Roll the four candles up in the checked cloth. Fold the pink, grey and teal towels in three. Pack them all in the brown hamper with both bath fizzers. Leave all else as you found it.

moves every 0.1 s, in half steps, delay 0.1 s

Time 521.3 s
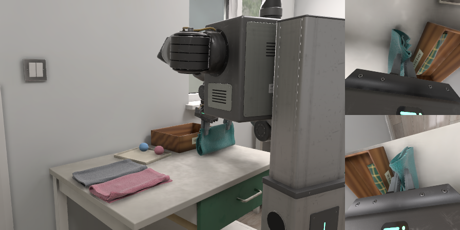C509 R570572627483597518568525431013e604560556 L539572597494596528432475569011e501478542

R479422509519500518500 L479420509517500518500
R471420514517500516500 L471420514517500518500
R467430519516500515500 L465430518516500515500
R461446521513500512500 L463448522513500512500
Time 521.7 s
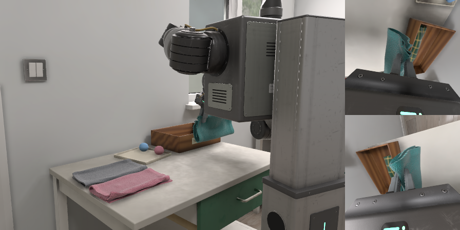C509 R566557629471591530564542435013e600558557 L535556598483590540437459565011e502465541

R457464526510500508500 L458466524507498509500
R451478530506500507500 L451478530505498509500
R447486535 L445486536503498508500
R444492538503500503500 L443492540500498506500e490500498
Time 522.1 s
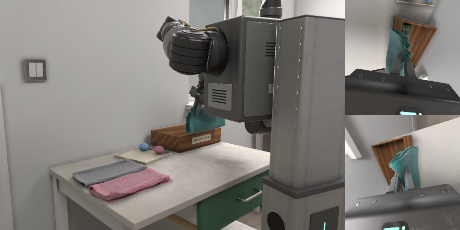C509 R558548634465587536561550438013e594553560 L526548604476586545439450562010e500460539

R446496538 L446496538499498504500e492502499
R451500536 L451500536e491506501
R456504534 L457506532501498503500e488518502
R459510531 L457510532e487530506
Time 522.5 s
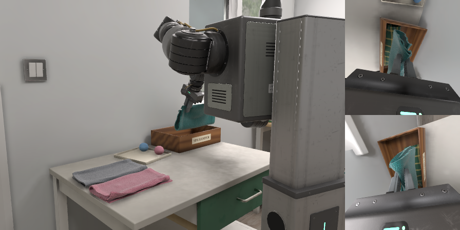C509 R546547642464586537560551439013e589546564 L515547611473585544440449562010e498461539

R464514526 L463512528499498502500e490530504
R471512523 L471512523e494524504
R483508515 L484510513
hold
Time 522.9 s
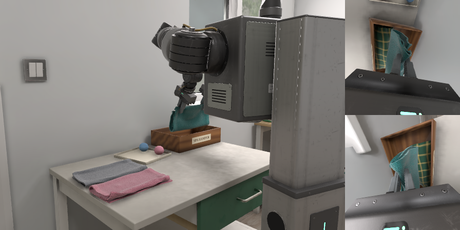C509 R539550648464586537560551439013e586541567 L507550617472585544440449561010e496467540

R500500500
hold
L500498500
hold
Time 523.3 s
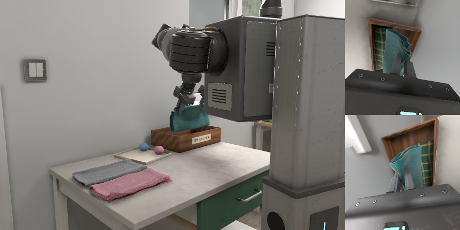C509 R538550649464586537560552439013e586541567 L507550618472585544440448561010e496467540

hold
hold
hold
hold
